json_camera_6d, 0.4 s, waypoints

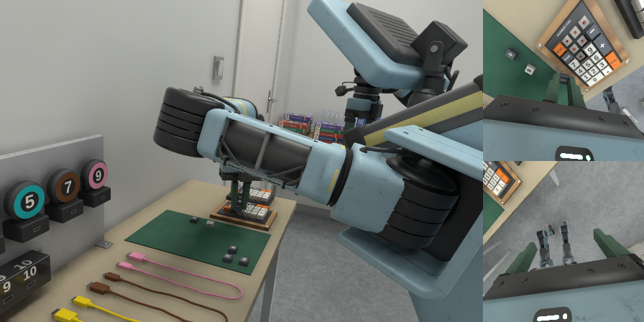R 313 -47 907, -10 96 27, 68 -13 72, 110. L -7 113 876, -10 96 26, 97 3 26, 17. Base. Camera 398, 10 -96 -27
{"right": {"position": [0.313, -0.047, 0.907], "rotation": [-0.725, -0.254, 0.640, 0.681, -0.129, 0.721], "gripper": 0.110}, "left": {"position": [-0.007, 0.113, 0.876], "rotation": [-0.239, -0.277, 0.931, 0.966, 0.030, 0.257], "gripper": 0.017}, "base": [0.000, 0.000, 0.000]}

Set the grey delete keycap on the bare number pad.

{"right": {"position": [0.313, -0.047, 0.907], "rotation": [-0.725, -0.254, 0.640, 0.681, -0.129, 0.721], "gripper": 0.110}, "left": {"position": [-0.012, 0.103, 0.914], "rotation": [0.589, -0.156, 0.793, 0.802, 0.232, -0.550], "gripper": 0.000}, "base": [0.000, 0.000, 0.000]}
